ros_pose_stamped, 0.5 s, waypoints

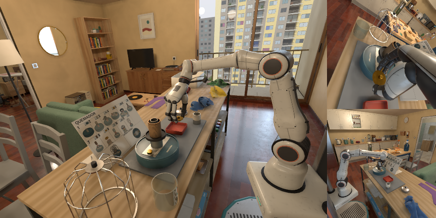R 555 -177 1000, 1 0 -100, 60 80 1, 46, tips 21 32 176, 34 99 178, 9 99 178, -14 60 80, -31 59 73. Camera 455 656 1426, 20 -89 -40, -98 -18 -8
pose: {position: {x: 0.5555, y: -0.1768, z: 0.9999}, orientation: {x: 0.315, y: 0.949, z: 0.001, w: 0.006}}
gripper: {position: 0.0463}
thumb: {thumb_x: 0.0213, thumb_y: 0.0315, thumb_z: 0.1765}
index: {index_x: 0.0339, index_y: 0.0988, index_z: 0.1781}
middle: {middle_x: 0.0089, middle_y: 0.0994, middle_z: 0.1778}
ring: {ring_x: -0.0141, ring_y: 0.0604, ring_z: 0.0805}
little: {little_x: -0.0314, little_y: 0.0592, little_z: 0.0734}

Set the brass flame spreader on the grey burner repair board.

pose: {position: {x: 0.4955, y: -0.2418, z: 0.9070}, orientation: {x: 0.194, y: 0.981, z: -0.001, w: 0.001}}
gripper: {position: 0.0318}
thumb: {thumb_x: 0.0223, thumb_y: 0.0440, thumb_z: 0.1743}
index: {index_x: 0.0327, index_y: 0.0919, index_z: 0.1767}
middle: {middle_x: 0.0089, middle_y: 0.0934, middle_z: 0.1758}
ring: {ring_x: -0.0147, ring_y: 0.0610, ring_z: 0.0797}
little: {little_x: -0.0304, little_y: 0.0592, little_z: 0.0724}
